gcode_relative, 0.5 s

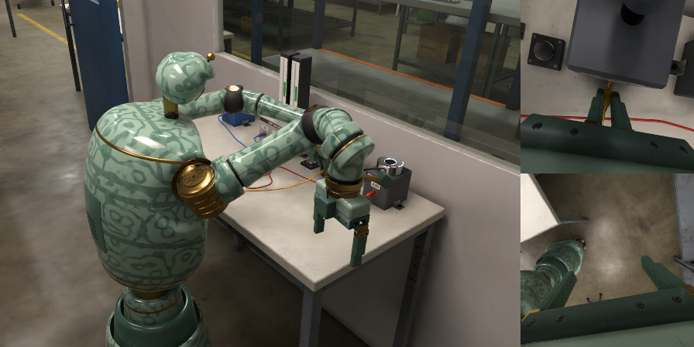R 236 -568 294, 0 0 -100, 0 -100 0, 110. L 664 40 59, 36 6 -93, 16 -99 0, 13. Base. Camera -274 -1166 875, 43 76 -49, 88 -48 2

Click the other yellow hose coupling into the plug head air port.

T1 G91 G1 X-0.4 Y0.1 Z0.1
T2 G91 G1 X18.9 Y3.4 Z0.4 A0.0 B0.0 C0.0 S0.3
M100 (base) -0.5 0.0 0.0
